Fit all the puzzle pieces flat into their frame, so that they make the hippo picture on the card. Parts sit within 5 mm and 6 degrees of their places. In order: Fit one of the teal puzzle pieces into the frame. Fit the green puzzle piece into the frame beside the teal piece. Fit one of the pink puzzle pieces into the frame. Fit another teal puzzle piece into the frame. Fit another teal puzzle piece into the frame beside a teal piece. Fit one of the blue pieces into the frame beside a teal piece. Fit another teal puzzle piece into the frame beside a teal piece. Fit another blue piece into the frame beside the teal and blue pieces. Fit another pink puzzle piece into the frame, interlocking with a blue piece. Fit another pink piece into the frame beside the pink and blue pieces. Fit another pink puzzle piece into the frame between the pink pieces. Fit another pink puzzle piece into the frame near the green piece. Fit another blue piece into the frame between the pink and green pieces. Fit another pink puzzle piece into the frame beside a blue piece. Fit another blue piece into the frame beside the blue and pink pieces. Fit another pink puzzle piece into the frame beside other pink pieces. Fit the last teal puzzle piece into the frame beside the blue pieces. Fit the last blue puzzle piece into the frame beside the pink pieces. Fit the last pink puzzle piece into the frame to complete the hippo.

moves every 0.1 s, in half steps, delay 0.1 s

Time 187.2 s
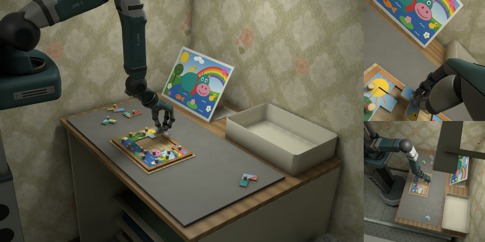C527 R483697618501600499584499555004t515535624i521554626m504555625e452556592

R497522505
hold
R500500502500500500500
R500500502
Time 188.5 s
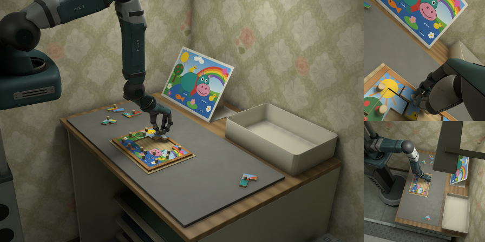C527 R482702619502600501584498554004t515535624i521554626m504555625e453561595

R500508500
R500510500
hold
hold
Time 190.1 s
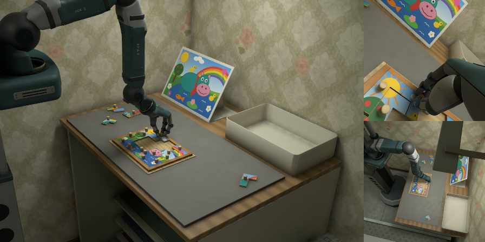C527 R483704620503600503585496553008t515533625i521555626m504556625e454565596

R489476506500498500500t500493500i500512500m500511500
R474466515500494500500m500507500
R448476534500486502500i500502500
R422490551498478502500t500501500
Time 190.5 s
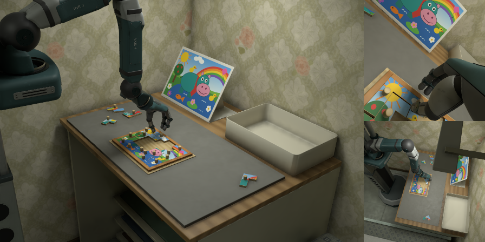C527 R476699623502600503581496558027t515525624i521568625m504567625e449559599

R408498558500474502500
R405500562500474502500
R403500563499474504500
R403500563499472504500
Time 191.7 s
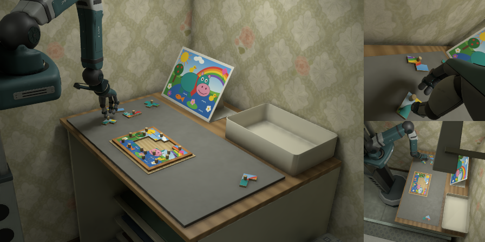C527 R425701656498600500542500591026t515526624i521567625m504567625e417560625

R498500502500500500500
hold
Rt500505500i500496500m500495500
R500504500
R502510500500498498500t500505500i500496500
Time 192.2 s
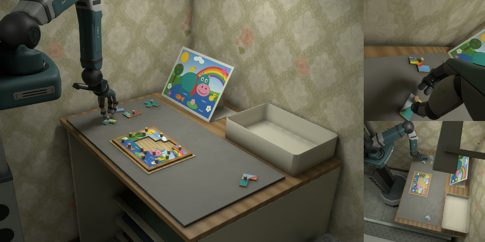C527 R425701656498600501542501591025t515527624i521567625m504567625e416560625

R502516500t500504500i500496500m500495500
R502518500t500504500i500496500m500495500
R500514500t500504500i500496500m500495500
R500510500t500504500i500495500m500495500
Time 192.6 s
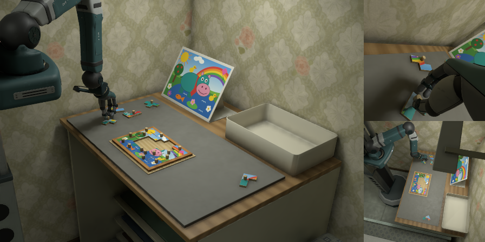C527 R425704656499600501541500591013t515533624i521561625m504560625e417563626

Rt500504500i500495500m500495500
Rt500505500i500495500m500495500
R500500500t500499500i499500500m500495500
Rt500504499i500497499m500500499
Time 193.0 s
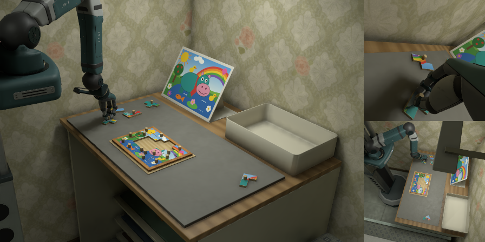C527 R425705656499600501541500591005t515536625i521557626m504554625e417564627

R500496500t501505498
R503476497t501507498i500495498m500500499
R510454492500502500500i499495499
R533450468498510500500t500505499
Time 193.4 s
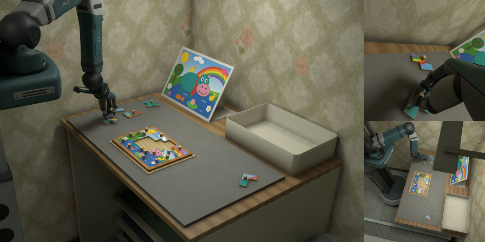C527 R425703656499600501541500591004t515537624i522557626m504554625e417562626

R559460445498518500500
R576478430500524500500
R584494424498526498500
R584500422498528498500m501498499
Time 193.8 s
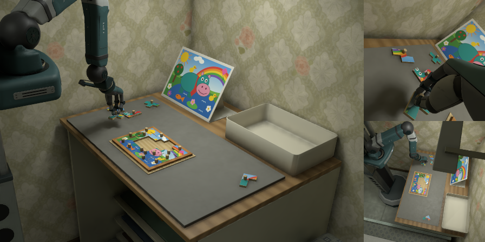C527 R439695644499600500554500584003t515537625i521556626m503554625e428554616

R586500422498528498500
R586500420498528498500
R586502420498528498500m500498500
R582508423496526499500
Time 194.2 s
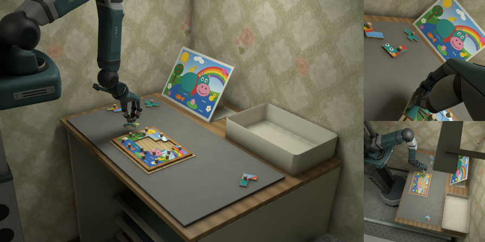C527 R454695630500600500569500572003t515537625i521556626m504554625e439554608

R574514432496522499500
R546526457498514498500
R518532481
R505522495i500497499m500498499
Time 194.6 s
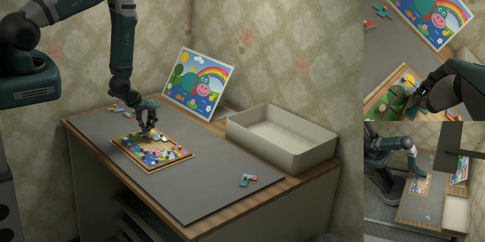C527 R468698617500600499580501560003t515537625i521556626m504554626e449557598

hold
hold
hold
R498502498505502495500
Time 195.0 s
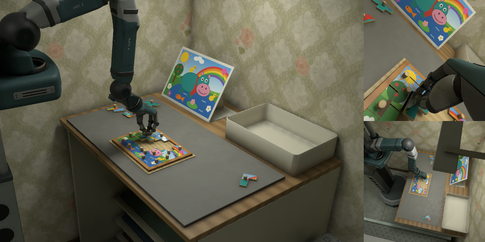C527 R469701616501600498580500560003t515537625i521556626m504554626e450560598

R498502498510504492500
R498506498507504495500
R500510500
R501510504
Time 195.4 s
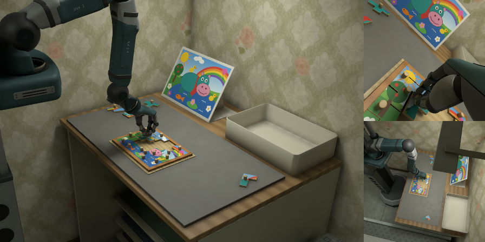C527 R469701616504600503581495558003t515537625i521556626m504554626e451562598

R503510507500498500500
R501508504
hold
hold
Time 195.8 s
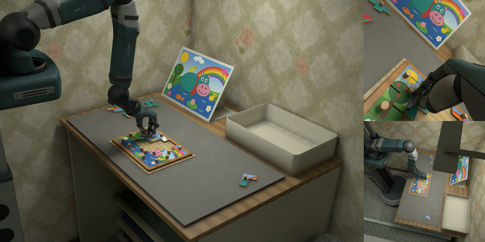C527 R469703617505600503581495559003t515537625i521556626m504554626e451564599

R500502500502500498500t500502499i500499499m500499499
R500502500503500497500t500499500i500499500m500499500
Rt500498500i500502500m500502500
R500500500t500496500i500504500m500505500
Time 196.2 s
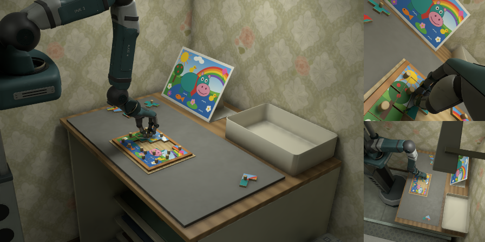C527 R469703617506600504581493559005t515535625i521556626m503554626e451565599

R500496500t500490500i500511500m500514501
R498492502t500489500i500512500m500514500
R493480513500496500500t500493500i500508500m501509500
R484470529500492500500t500498500
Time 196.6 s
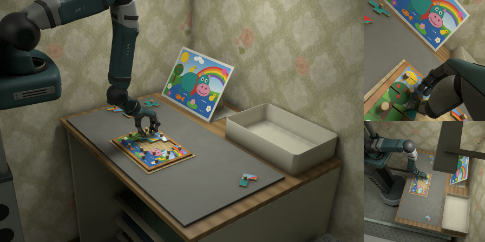C527 R469702617506600504580493559026t515526625i521567626m503567626e451564599

R466478556500484502500
R452490582498476502500m500499500
R445496595498472502500
R442498598497472503500
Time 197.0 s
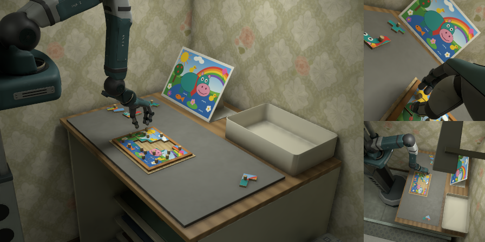C527 R461698631505600504571494570027t515526625i521568626m504568626e444559606

R440500598497474503500
R438500597500476502500
R438500599500476502500
R440500598498476502500
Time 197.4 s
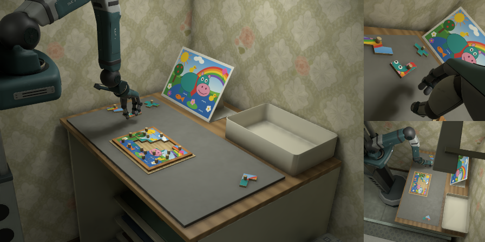C527 R449698652502600503556496583027t515526625i521568626m504567626e431559616

R440498598498478502500
R440498598497480503500
R441500596498482502500
R444504588500482502500
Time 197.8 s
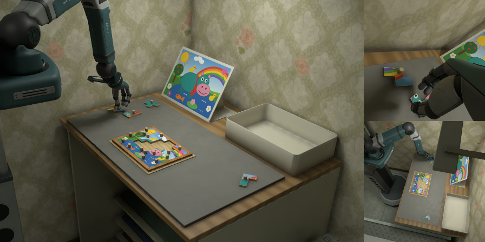C527 R436698673500600500541500591027t515526625i521568626m504567626e420560624

R455510566500488502500
R470514545500492500500
R483512521
hold
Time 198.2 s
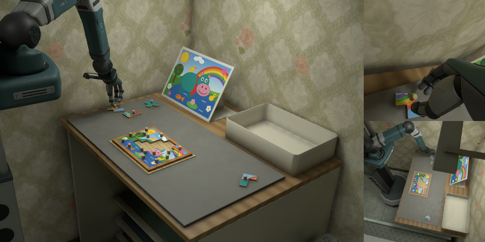C527 R428701686500600499533501594027t515526625i521568626m504567626e412565629

hold
R500500500500500500500
hold
hold
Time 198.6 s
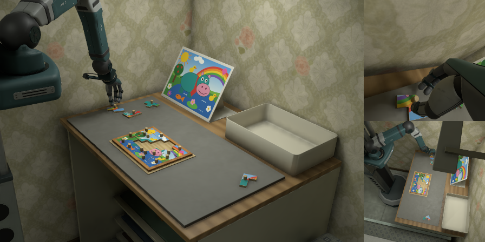C527 R428701686500600500533500594027t515526625i521568626m504567626e412566629

R500504500t500506500i500494500m500494500
R502510500
R504516501t500506500i500494500m500494500
R502518500t500506500i500494500m500494500
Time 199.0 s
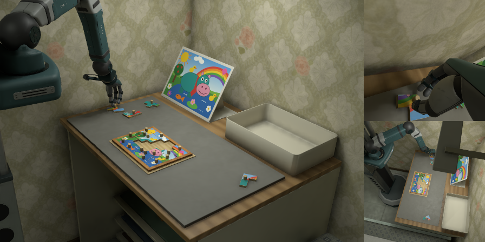C527 R428703686500600499533501594016t515531625i521562626m504562626e412568629

R500514500t500505500i500494500m500494500
R500510500t500505500i500494500m500494500
Rt500506499i500493499m500494499
Rt500501499i500498499m500494499
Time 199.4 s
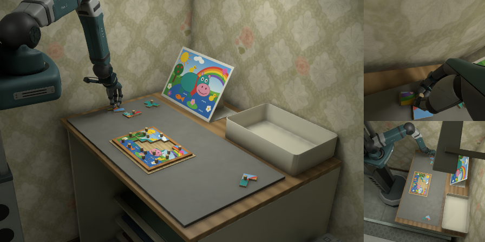C527 R428705687500600500533501594006t515535625i521557626m504556626e412570630

Rt500505498i499496498m500499499
hold
R500494500t501507498
R500470500t501506499
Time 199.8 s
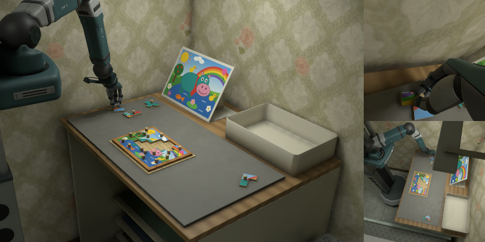C527 R428705687500600500533500594004t515536624i521556625m504554625e412570630

R501446496499494496500m500499500
R508436481490472481500
R515442466480450467500
R518466461471436461500
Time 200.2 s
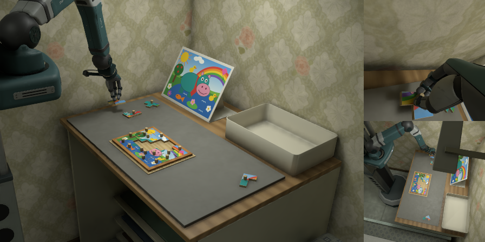C527 R430694684510599495519502598004t515537625i521557625m504555626e412560627

R519492459465430462500i500495499m500498499
R521502459458428469500
R521502459454428476500
R521502459450428485500
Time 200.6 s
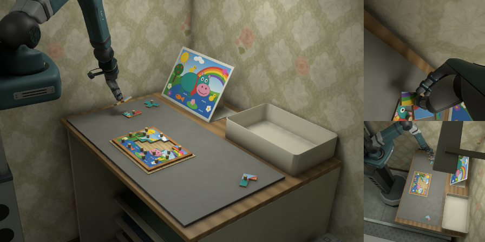C527 R435691674541589483471530591004t515537625i521556626m504554625e412554625

R523502460446428493500
R524502462444428503500
R526500463446430513500
R527500461447430519500
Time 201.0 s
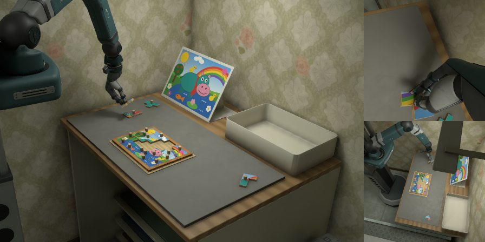C527 R441692665555580477433559545004t515537625i521556626m504554625e415556625

R527498461451430528500
R529498459458432536500
R530502457464432544500
R530522457474436546500
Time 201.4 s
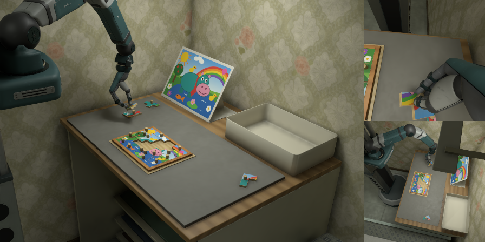C527 R447691656549585478413546483004t515537625i521556626m504554625e420565625

R525542460483446543500
R513550476492466529500
R504548493
R500534498
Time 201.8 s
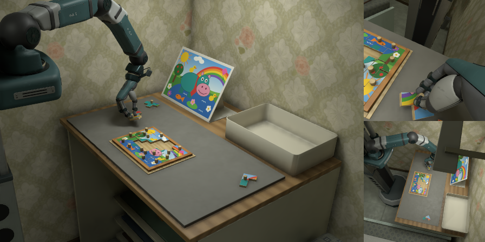C527 R451701650531593482416519450004t515537625i521556626m504554625e427582625

R505520497500502500500
R507512495500504500500
R507510495
R505506497m500500501
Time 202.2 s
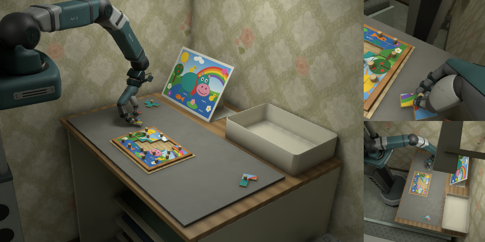C527 R452705649531593482415519451004t515536625i521556626m504554625e428586624

hold
hold
hold
R500500500
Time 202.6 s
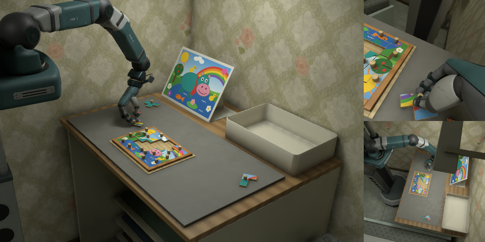C527 R453705648531593482415519451004t516536625i521556626m504553625e429586624

hold
hold
hold
R500500500
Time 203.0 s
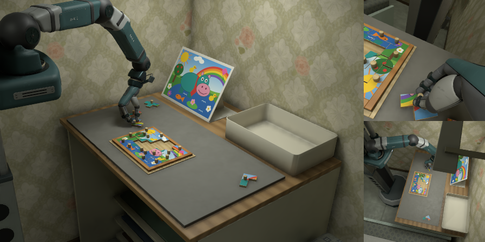C527 R453705648531593482415519451004t516536625i521556626m504553625e429586624

hold
hold
Rt499507498m500501501
hold
R498502502t499503499i500498499m500501500
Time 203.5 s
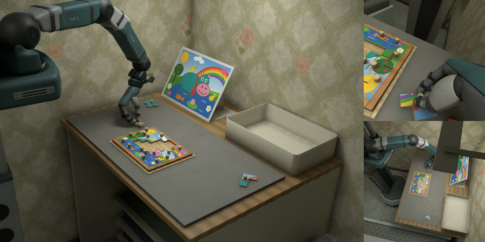C527 R454705648531593482415519452004t516536625i521556626m504553625e429586624

R495502503502500498500t501500500i500499500m500499500
R493502503503500497500t500498500i500502500m500502500
Rt500496500i500504500m500505500
Rt500490500i500511500m500514501
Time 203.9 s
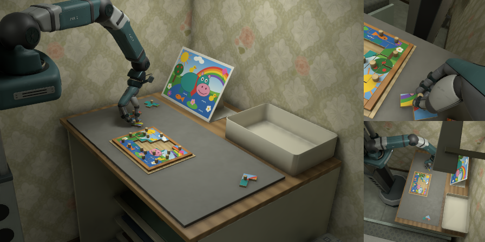C527 R453705648532593483415520452006t516534625i522557626m504553625e429585624

R500496500t500490499i500512499m500515500
R500482500500504498500t500494499i500508499m500510500
R498464500500512492500
R498462500504528480500t500501500i499500500
